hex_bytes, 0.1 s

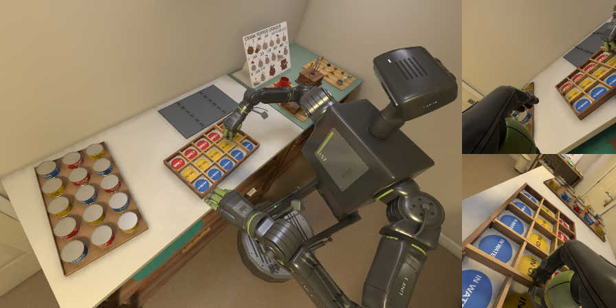R 96 812 707, -7 100 -5, -72 -8 -69, 2, tips 15 37 124, 24 53 126, 6 54 125, -10 40 60, -20 38 56. L 65 606 251, -19 96 22, 65 29 -70, 96, tips 15 12 123, 21 -106 124, 4 -106 125, -13 -107 122, -28 -104 102. Base. Camera 851, 9 80 60, 99 -12 0

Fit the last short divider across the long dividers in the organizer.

80080080F804810802FFF800800800800800800800800800800800800800800800800800800800800800000800800800800800800800800800800800800800800800800800800
